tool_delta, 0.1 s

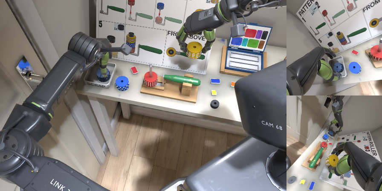R 136 589 531, 0 100 1, -97 0 23, 41, tips 15 17 124, 24 73 125, 6 74 125, -11 43 56, -22 42 51. L -145 675 545, 0 100 0, -2 0 -100, 63, tips 14 -8 125, 24 -86 126, 7 -85 126, -10 -41 64, -21 -38 58. Base. Camera 1567, -3 85 53, 100 3 0

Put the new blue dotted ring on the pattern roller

R500500500500500500485t501513498i499495499m500494498r500500500l501500500 L529514498500500504501t500501500i500499500m500499500r500500501l500500500 B500500500
